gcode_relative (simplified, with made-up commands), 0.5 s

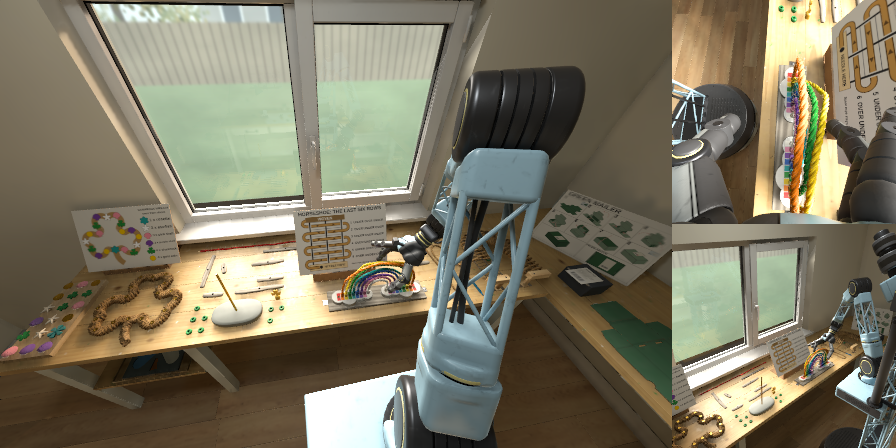R 515 -101 216, 3 57 -82, 100 -5 0, 119, tips 0 -72 176, 30 125 157, 0 70 178, -30 125 157. Base. Camera 23 187 906, 75 -14 -65, -19 -98 0

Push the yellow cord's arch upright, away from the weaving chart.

G91 G1 X-11.9 Y1.2 Z1.9 A0.0 B0.0 C0.0 S120.0
M100 (middle) 0.0 1.3 -0.2
